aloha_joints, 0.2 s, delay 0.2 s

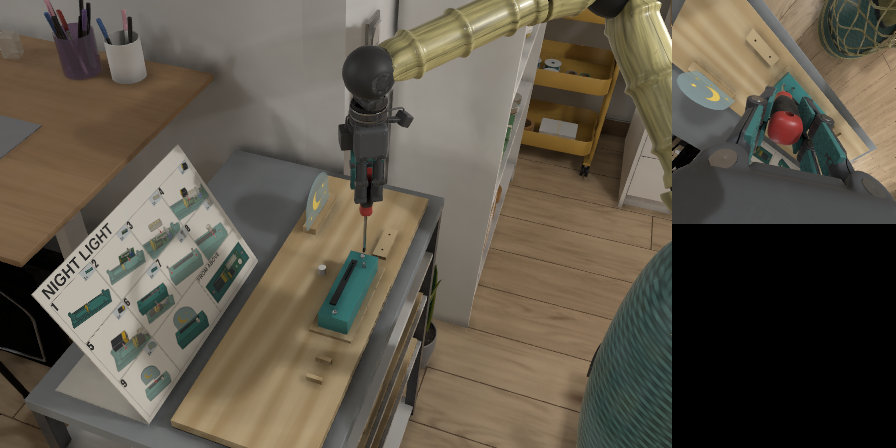R joints 137 26 60 102 -49 -80 18, 667 -22 245, -1 0 -100, -67 74 1, 31. Torso joints 517. Camera 174 845 1026, 41 -63 -66, -84 -54 0
[2.395, 0.452, 1.051, 1.776, -0.859, -1.388, 0.321, 0.28, 0.517]

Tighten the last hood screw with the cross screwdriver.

[2.283, 0.497, 1.206, 1.781, -0.972, -1.487, -0.513, 0.00, 0.517]
